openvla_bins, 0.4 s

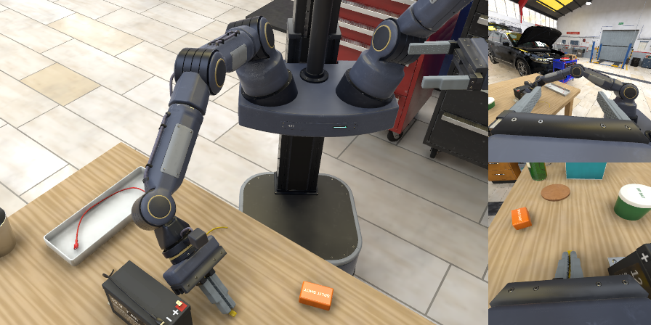R -34 266 837, 59 80 8, -60 50 -62, 4. L 328 -181 826, -100 0 10, 7 -67 74, 110. Camera 779, 0 -74 -68

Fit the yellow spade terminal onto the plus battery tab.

124 95 101 123 127 132 0 128 128 128 128 128 128 255
